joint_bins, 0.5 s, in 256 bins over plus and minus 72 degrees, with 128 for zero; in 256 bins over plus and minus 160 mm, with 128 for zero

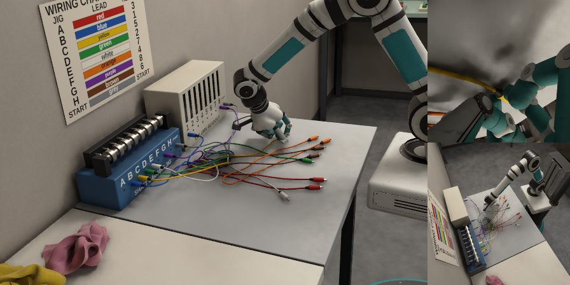R joints -11 23 109 -27 68 138, 502 -19 9, -19 -46 -86, -33 -80 50, 19, tips 0 28 100, 26 -8 108, 11 6 140, -11 5 141, -26 -9 108. Torso joints 544. Camera -70 1227 666, 50 -75 -43, -85 -52 -8

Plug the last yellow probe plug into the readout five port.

127 111 129 127 126 92 6 128 128 128 128 128 128 128 128 128 128 128 128 128 128 128 128
